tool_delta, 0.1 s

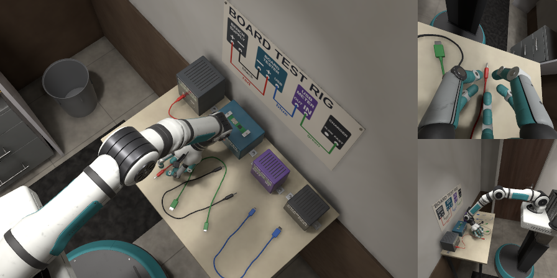R -139 1319 464, -62 75 -21, -7 21 98, 39, tips 0 -28 147, 26 -8 147, 16 22 147, -16 22 147, -26 -8 147. Base. Camera 1369, -1 92 39, 100 1 0

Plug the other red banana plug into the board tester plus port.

R513496521501500499499t500500500i499500500m500499500r500500500l500500500 B500500500
